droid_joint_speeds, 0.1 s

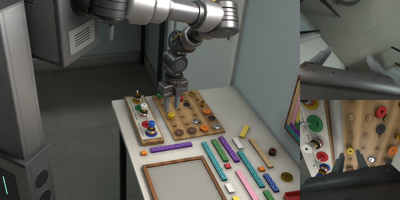R joints 72 39 -121 98 -49 -19 -93, 420 -305 66, 0 0 -100, 86 -52 0, 35. L joints 38 -6 -6 65 -3 -103 11, 633 172 171, 0 0 -100, 0 100 0, 110. Torso joints 888. Camera -801 -832 1010, 73 37 -57, 48 -88 3

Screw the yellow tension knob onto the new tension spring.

[0.00, 0.02, 0.00, 0.01, 0.00, 0.00, -0.01, 0.68, 0.00, 0.00, -0.01, 0.00, 0.00, 0.00, 0.00, 0.00, 0.000]
